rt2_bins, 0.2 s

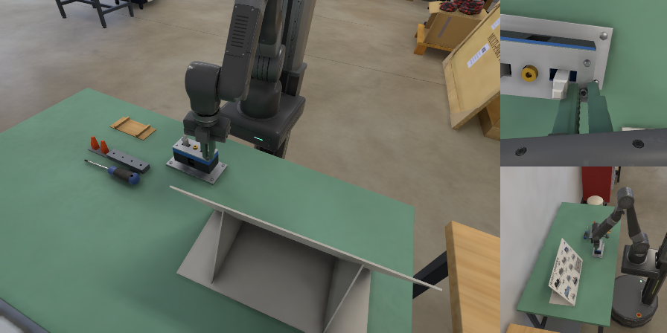R 401 3 91, 0 0 -100, -25 97 0, 8. Base. Camera 852 330 612, -64 -28 -71, -46 88 7

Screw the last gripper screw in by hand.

0 128 128 128 128 128 125 202 128 128 128
